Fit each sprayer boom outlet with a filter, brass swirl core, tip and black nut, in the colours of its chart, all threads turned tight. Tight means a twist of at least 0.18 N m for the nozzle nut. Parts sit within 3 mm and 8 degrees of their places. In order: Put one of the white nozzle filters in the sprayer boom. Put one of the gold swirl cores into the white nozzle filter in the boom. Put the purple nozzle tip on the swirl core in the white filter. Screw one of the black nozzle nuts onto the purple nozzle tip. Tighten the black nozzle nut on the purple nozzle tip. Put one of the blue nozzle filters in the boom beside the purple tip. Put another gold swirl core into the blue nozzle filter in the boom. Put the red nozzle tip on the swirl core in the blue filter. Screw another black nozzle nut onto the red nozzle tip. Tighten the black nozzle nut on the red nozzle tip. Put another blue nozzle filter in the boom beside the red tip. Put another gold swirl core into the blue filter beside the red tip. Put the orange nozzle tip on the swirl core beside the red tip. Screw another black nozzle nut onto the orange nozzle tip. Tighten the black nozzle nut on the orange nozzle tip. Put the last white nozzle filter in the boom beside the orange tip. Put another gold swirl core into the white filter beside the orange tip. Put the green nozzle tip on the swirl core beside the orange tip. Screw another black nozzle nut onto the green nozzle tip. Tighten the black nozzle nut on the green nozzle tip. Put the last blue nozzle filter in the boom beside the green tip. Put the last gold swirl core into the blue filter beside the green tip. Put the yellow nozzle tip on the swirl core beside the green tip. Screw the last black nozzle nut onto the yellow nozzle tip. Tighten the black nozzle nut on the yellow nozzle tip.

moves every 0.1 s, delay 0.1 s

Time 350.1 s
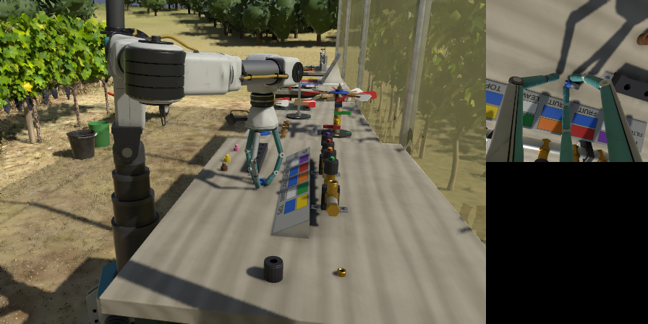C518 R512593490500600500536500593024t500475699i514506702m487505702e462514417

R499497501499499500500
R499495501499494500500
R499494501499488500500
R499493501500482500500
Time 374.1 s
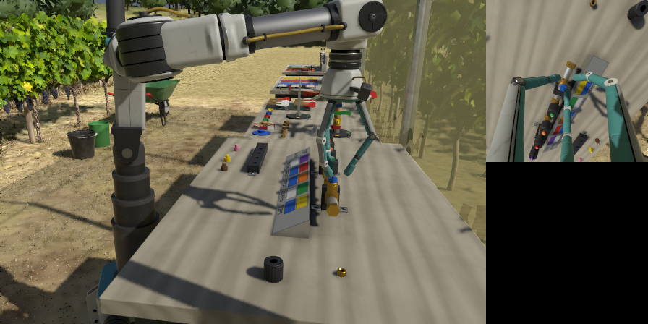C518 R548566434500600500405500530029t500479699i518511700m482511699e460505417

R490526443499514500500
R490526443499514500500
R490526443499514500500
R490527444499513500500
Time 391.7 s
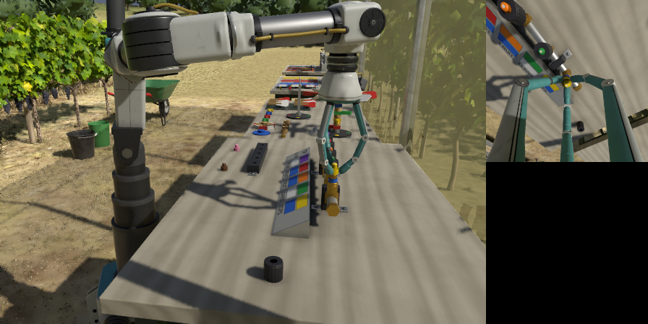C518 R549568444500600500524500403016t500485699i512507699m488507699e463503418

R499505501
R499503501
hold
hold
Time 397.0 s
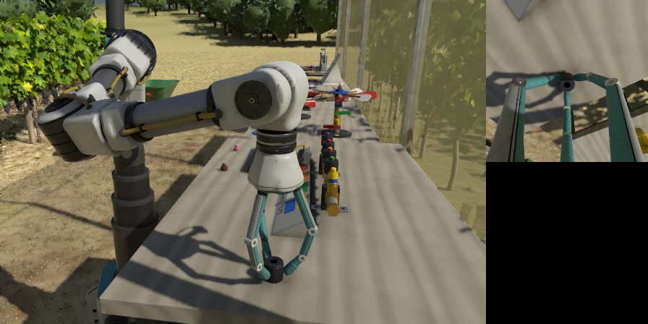C518 R512591387500600500534500406029t500479699i519511700m483510700e428536413

R503476507500496500500t500518493i476487490m524486489
R509470516500491500500t500517494i477487491m523486490
R516468528500484500500
R522469538500479500500
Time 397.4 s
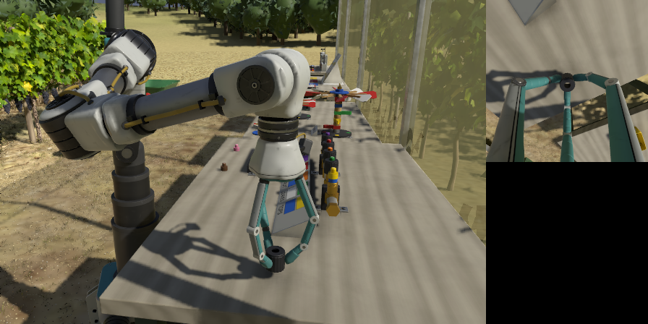C518 R513585389500600500537500407026t500481698i518510699m484510699e429535413

R526470544501476500500
R528472547501475500500
R529473548501475500500
R529474549500474500500
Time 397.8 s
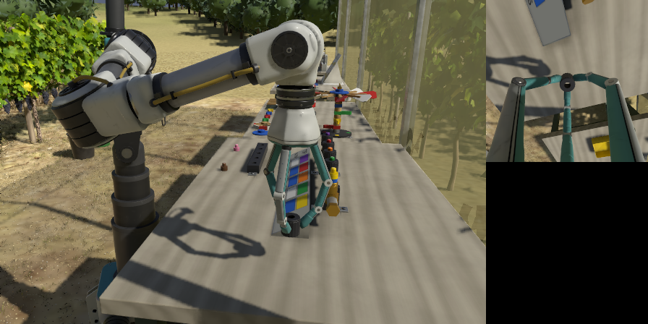C518 R522576401500600500559500419026t500481698i518510699m484510699e436529412

R529474550500474500500i476488491
R530475550500474500500
R530476550501475500500
R530478550501475500500
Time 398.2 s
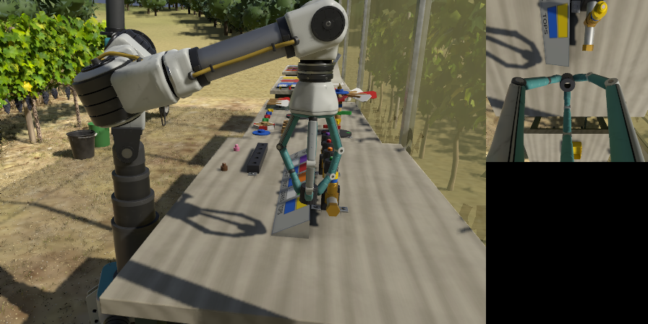C518 R532568417500600499580500440026t500481698i517510699m484510699e446520413

R529479550501475500500
R529481550501474499500
R526487545501474499500
R521495537500474500500
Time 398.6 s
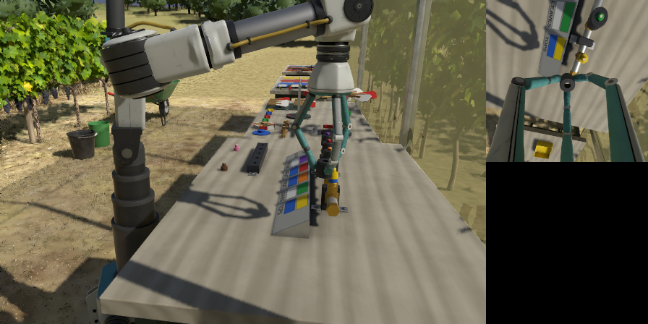C518 R542562433499600500594500465026t500481698i517510699m484510699e457509415

R515500526500479500500
hold
R502499506501494499500
hold
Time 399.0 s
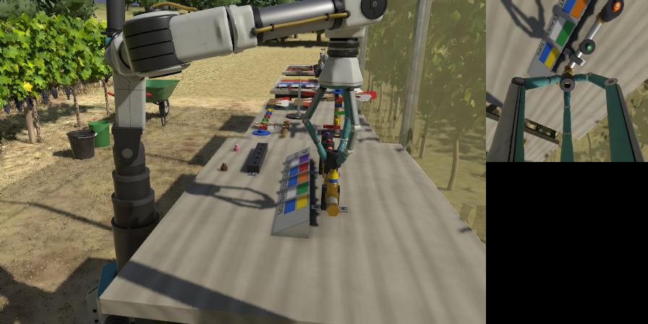C518 R548561443499600499599501489026t500481698i517510699m484510699e464502418

hold
hold
R499499502
R499501502
R499503502
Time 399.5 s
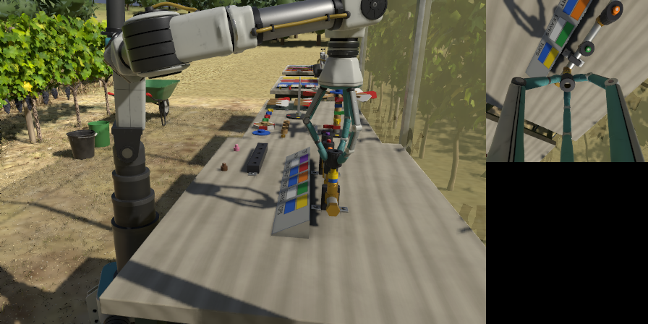C518 R548561443500600500600500490026t500481698i517510699m484510699e463503418

R499505502
R498506501
R498506501t500515496i476489491m524486490
R498506501
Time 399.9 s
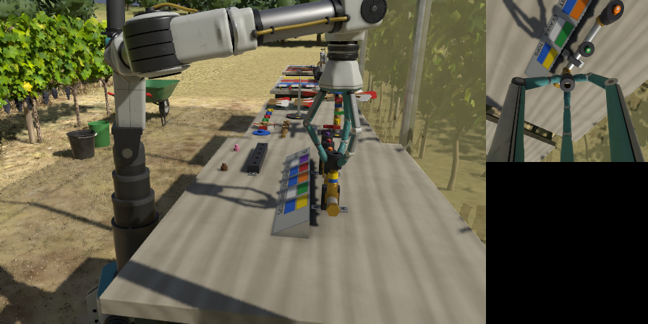C518 R549563444500600500600500490026t500481698i517510699m484510699e463503418

R498506501
R499507501
R499507501i478488491m523487490
R499506501t500510497i485491494m516491493
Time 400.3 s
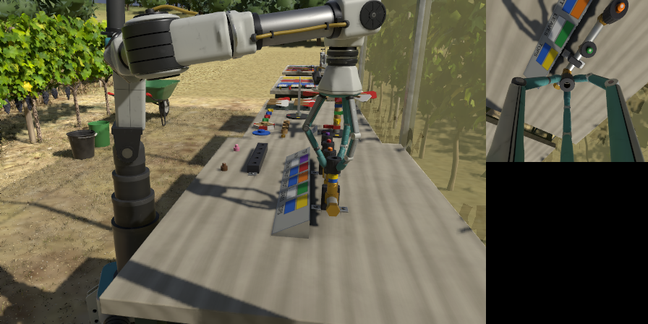C518 R548565444500600500600500490026t500481698i516511699m484510699e463504418

R498506501m516491494
R498505500
R499506500
R499506501
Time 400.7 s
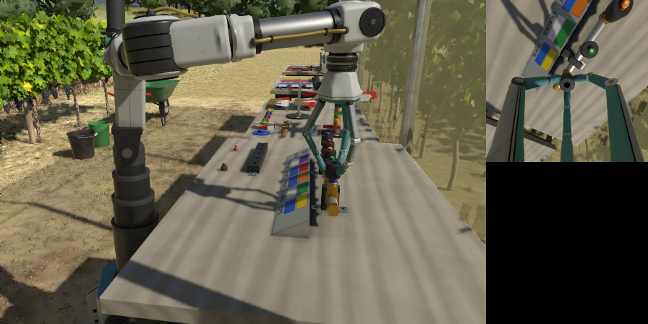C518 R548568444500600500600500490026t500480698i517511699m484510699e463504418

R499506501
R499506501
R498506501
R498505501
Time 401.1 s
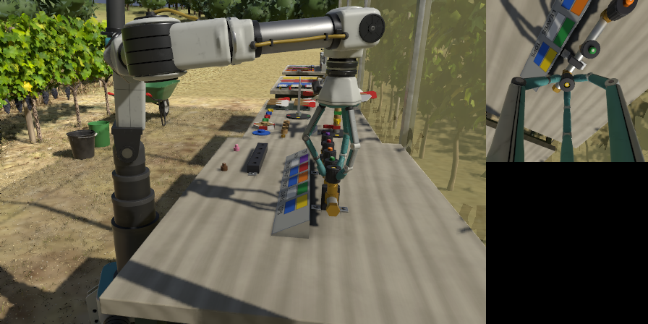C518 R548570443500600500600500490026t500480698i517511699m484510699e463505418

hold
R498498501t500512497i483489494m519489493
R499498501t500513496i482488493m521488492
hold
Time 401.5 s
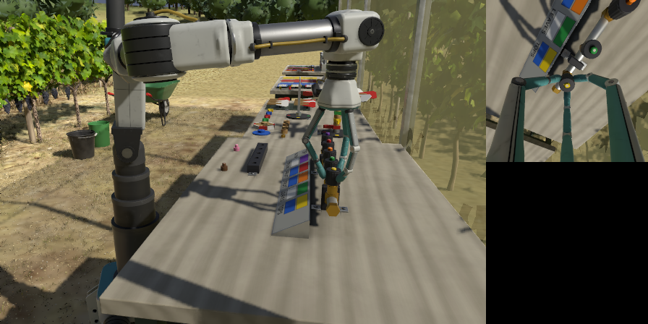C518 R548571443500600500600500490026t500480698i517511698m484510699e463505418

Rm520488492
Ri481489493
hold
R498499501500502500500t500516495i479487492m523487491
R498499501500513500500t500518494i477485490m525486489
R498499502499527500500i476485490m526485489
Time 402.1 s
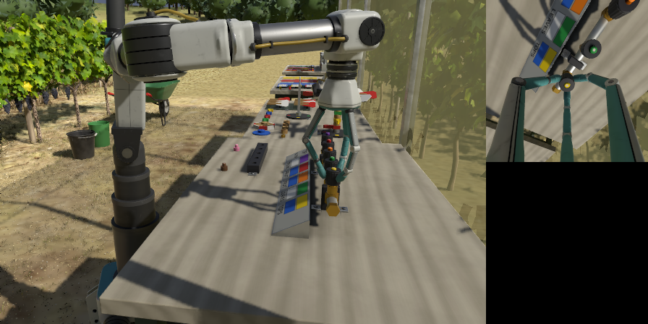C518 R549571443500600500599500489026t500480698i517511698m484510699e463505418

R499499502499542500500t500519494i474484489m527484488
R499499502499553500500t500521493i471483487m529481487
R499499502500559500500
R499499502500562499500
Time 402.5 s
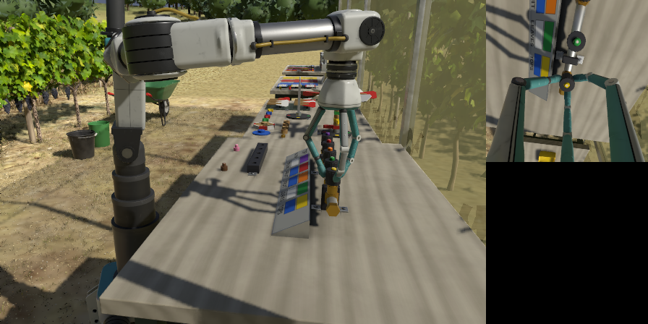C518 R548571443500600499584500446025t500481698i517510698m485510699e463504418

R499499502500564499500
R499499502500564499500
R499500502500564500500
R500499502500564500500
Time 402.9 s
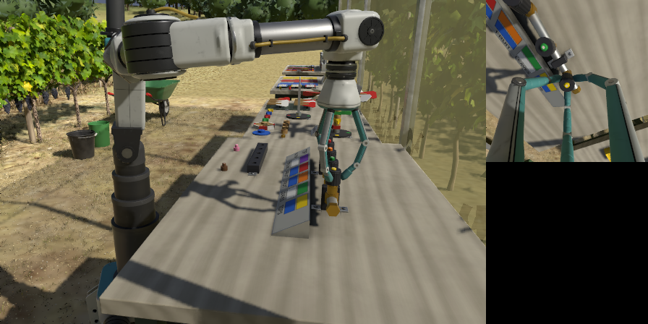C518 R548571443500600500528500404025t500481698i517510698m485510699e463504418

R500499502500564500500
R500499502500564499500m528480486
R500499501500564499500
R500499501500564499500
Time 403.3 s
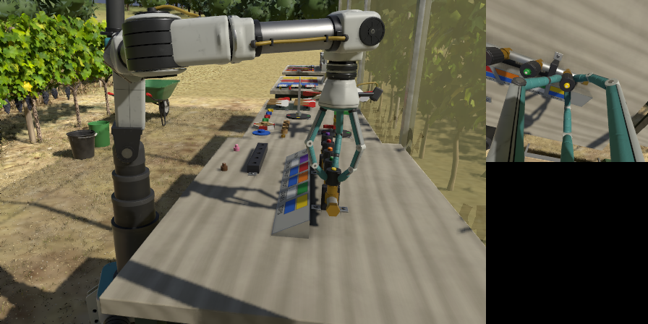C518 R548571444500600500458500409025t500481698i516511698m484510699e463503418

R500499501500564500500
R500500501500564500500
R500500501500564500500
R500499501500565499500
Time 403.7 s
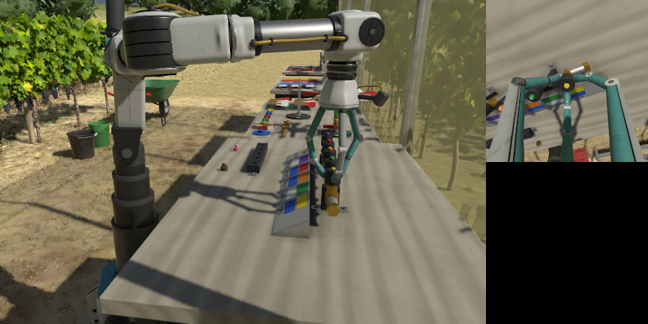C518 R548571444500600500409500459025t500481698i517511698m485510698e463503418

R500499501500565499500
R500499501500564500500
R500500500500564500500
R500500500500564500500
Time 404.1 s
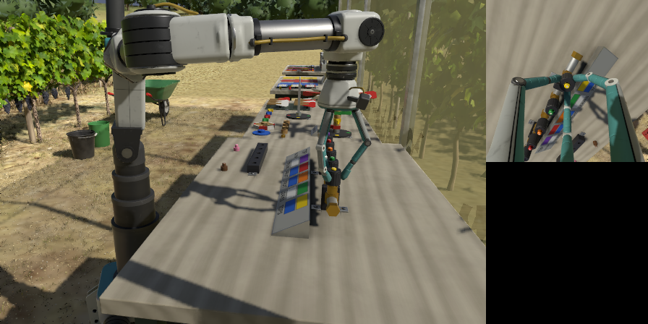C518 R548571444500600500404500529025t500481698i517510698m485510698e463502418

R499499500499564500500
R499499500499564500500
R499499500499564500500
R499499500500564500500
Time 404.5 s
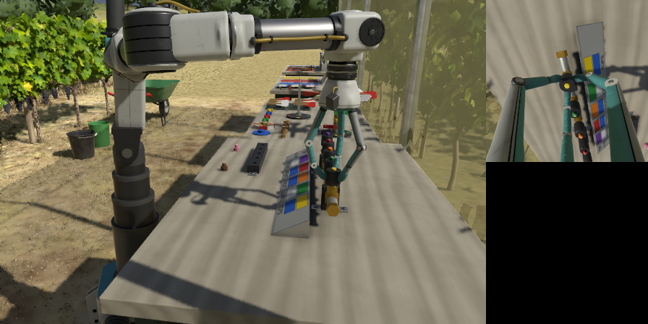C518 R549571444500600500440500580025t500481698i517510698m485510698e463501418

R499500500500564499500
R499500500500564500500
R498500500500564500500
R498500500500564500500
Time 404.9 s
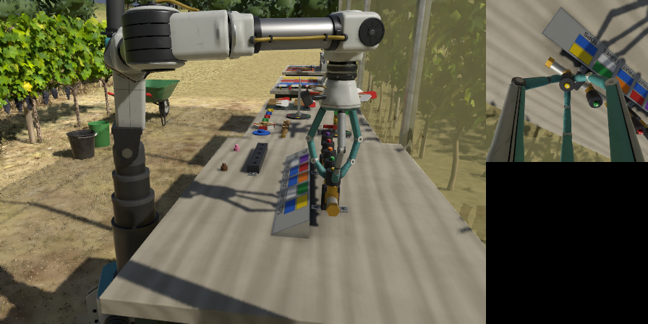C518 R549572443500600500516500599025t500481698i517510698m485510698e463501418

R498500501500564500500
R498500501500564500500
R498499501500560500500m527480487
R498499501500542500500
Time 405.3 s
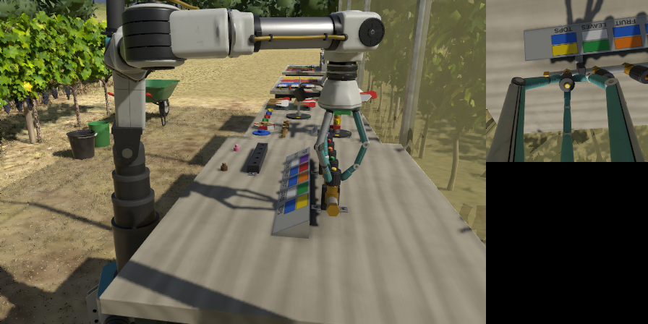C518 R549572443500600500577500564025t500481698i517510698m485510698e463500418

R498499501500523500500
hold
hold
hold
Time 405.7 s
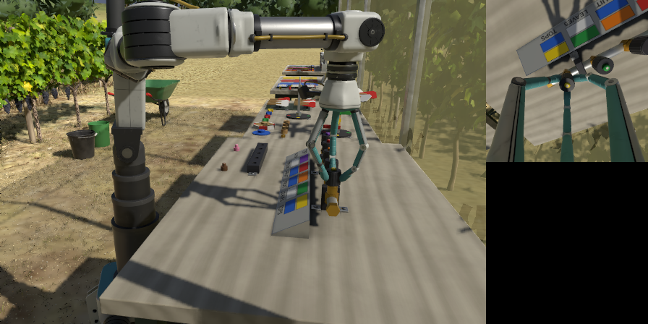C518 R549572443500600500592500540025t500481698i517510698m484509698e463499418

Rt500520493i473483488m526481488
Rt500510497i487492495m513490495
R498499501500498500500t500499500i500500501m500500501
R498499501500494500500i501501500m499500500
R498500501500488500500t500499500i501501500m499501500
R499500501500471500500t500498500i501501499m499501499
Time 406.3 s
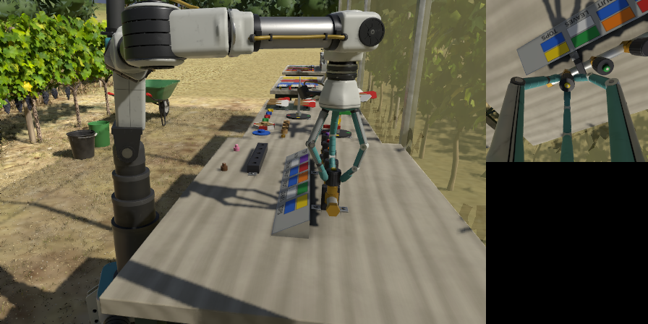C518 R548572443500600500590500543029t500479698i518512699m482511699e462499418

R499499501500453500500t500497500i503501500m498501500
R499498502500440500500t500497500e501503500
R499498502500434500500t500499500m499501500
R499499501500432500500t500499500m497502500
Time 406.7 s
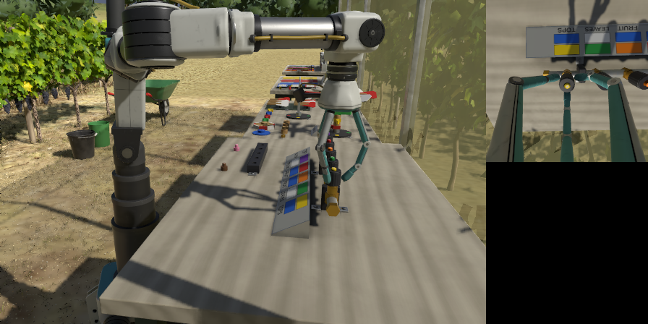C518 R549572443500600500565500576034t500476698i520513699m481512699e463499418

R499499501500432500500t500499501i502500501
R499498501500432500500t500498501m497501501
R498498501500432500500
R499498501500431500500
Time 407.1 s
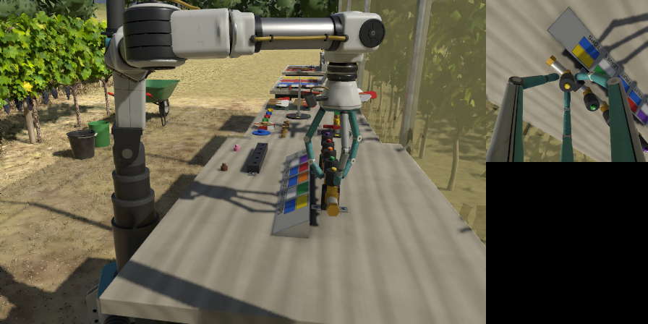C518 R549572443499600500495500600039t500474699i523513700m478513699e463500418

R498498501500431500500t500499500i500501500
R499498501500431500500e500505499
R498498501500432500500
R498499501500432500500
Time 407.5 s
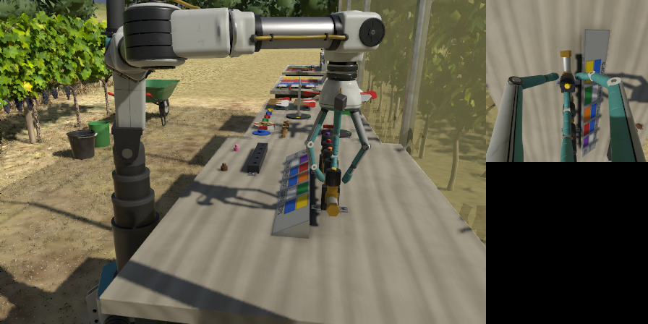C518 R549572444500600499420500561041t500473699i523514700m477513700e463500418

R498499501500432500500
R499499501500431500500
R499498501501431500500
R499498500501431500500
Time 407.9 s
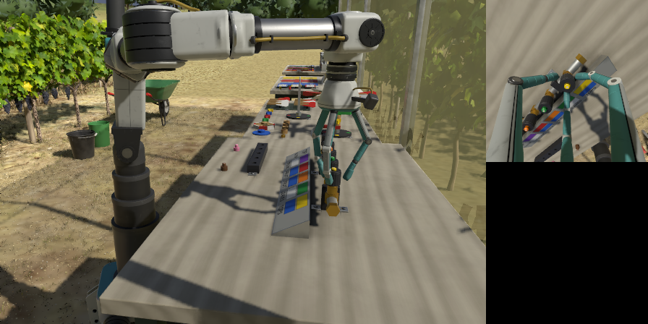C518 R549572444500600499401500488041t500473699i523514700m477513700e463500418

R498499500500432500500
R498499501500432500500
R498498501500431500500e501502500
R499498501500431500500
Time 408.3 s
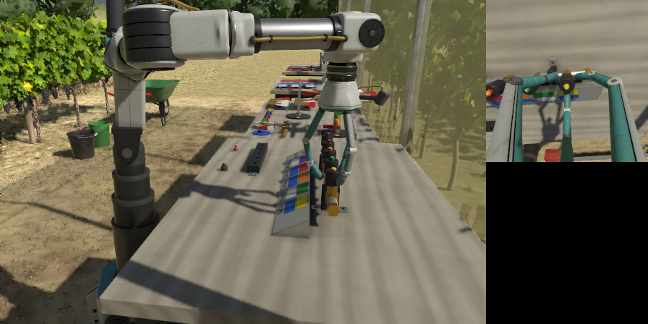C518 R549572443500600500430500429041t500473699i523514700m477513700e463500418

R499498501500431500500
R499499501500432500500
R498499501500432500500
R498499501500432500500e502504500
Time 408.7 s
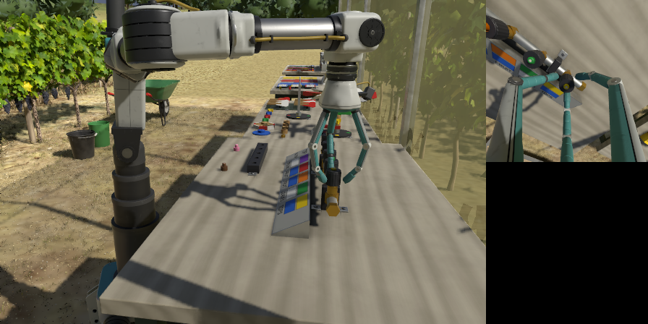C518 R549572443500600499499499400041t500473699i523514700m477513700e463500418

R498498501500431500500
R499498501500431500500
R499498501500431500500
R499498501500432500500
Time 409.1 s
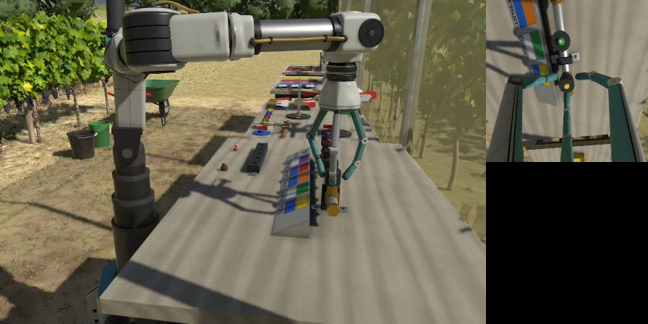C518 R549572443500600500576500435041t500473699i523514700m477513700e463501418

R498498501500435501500
R498498501500453500500
R498499501500473500500
hold
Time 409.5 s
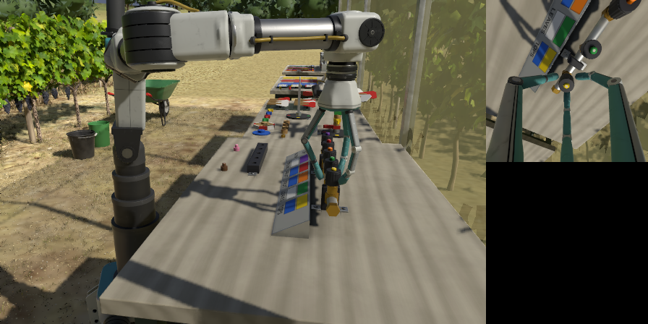C518 R549572444500600500600500494041t500473699i523514700m477513700e463501418

hold
R499498501
hold
R499498501500501500500t500505500i496497500m505497500
hold
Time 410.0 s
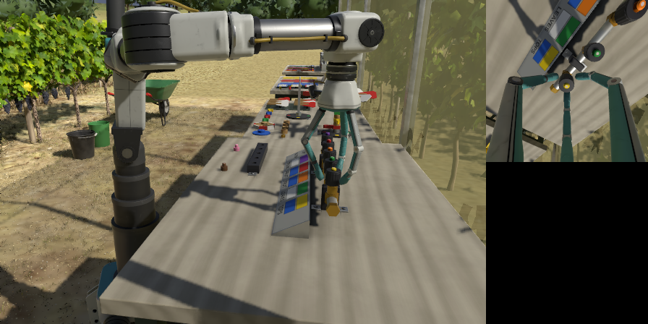C518 R549572444500600500600500500040t500473699i523514700m477513700e462501418

R498499501500502500500i496497500m505497500
R498499501500504500500t500504500i495497500m505497500
R498499501500510500500t500505500i495497500m505497500
R499498501500519500500t500499500i499500500m501499500
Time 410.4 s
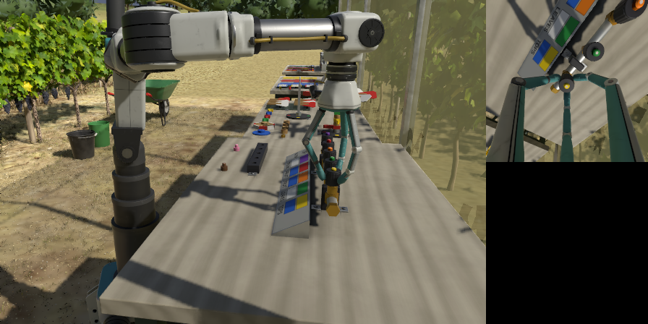C518 R549572444500600500600500497029t500479700i518510700m482511700e463501418

R499499501500534500500t500508497i488493495m512492495e501502500
R499499501500550500500t500518493i477487490m523485489
R498499501500562500500t500526490i469483485m531480484
R498498501500568500500t500524491i470484486m530480485
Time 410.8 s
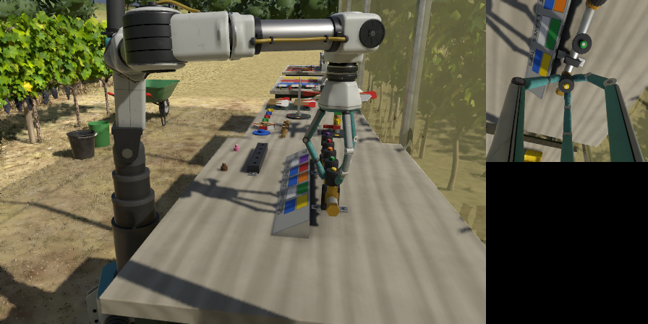C518 R549572443500600500594500466026t500480699i516509699m484511699e463501418

R498498501500570500500m529479486
R499498501500571500500t500523492i470483487m529478486e501501500
R499498501499571500500
R499498501499572500500
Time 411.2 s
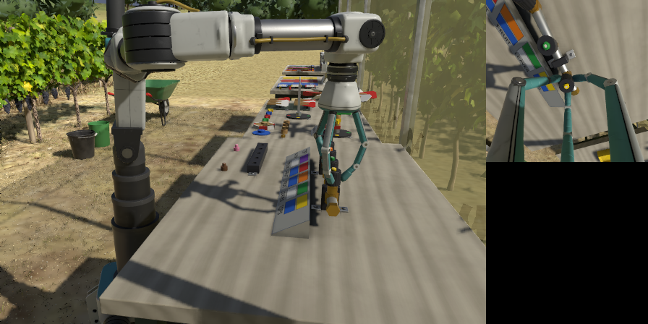C518 R549572443500600500535500406025t500481698i516509699m485511699e463501418

R499497502499572500500
R499498502500572499500m528477485
R499498502500571499500
R499498502500571499500e499504499
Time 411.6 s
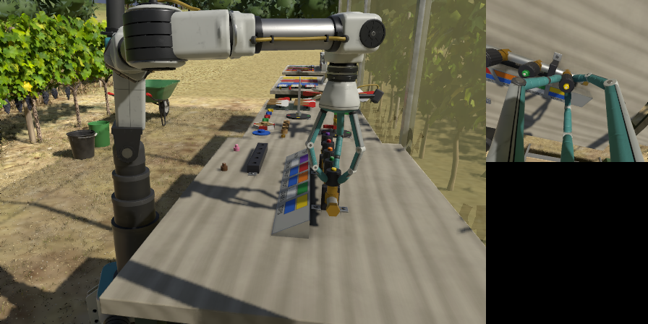C518 R549572443499600500465499406025t500481698i515510699m484511699e463500418

R499498502500572499500
R499498502500572500500
R499498502500572500500
R499498502500571500500
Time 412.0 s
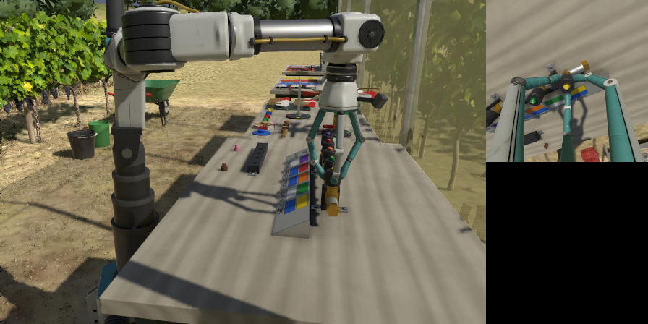C518 R548572443500600500405500469025t500481698i516510699m484511699e463501418

R499498502499572499500
R500498502499572499500m528476485
R500498501500572500500e501501500
R500498501500571500500
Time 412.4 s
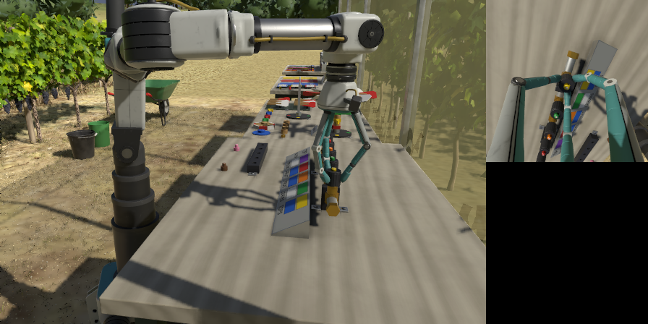C518 R548572443500600499412500547025t500481698i516510699m485511699e463500418

R500498501500571499500
R500498501499572499500
R500498501499572499500
R500498501500572500500i470483486m527475485
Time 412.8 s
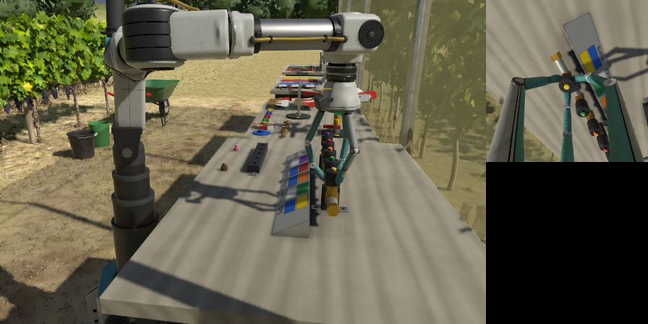C518 R548572444500600500473500596025t500481698i516510699m485511699e463500418

R500498501500572500500e501502500
R499498500500572500500
R499498500500572499500
R499498500499571499500
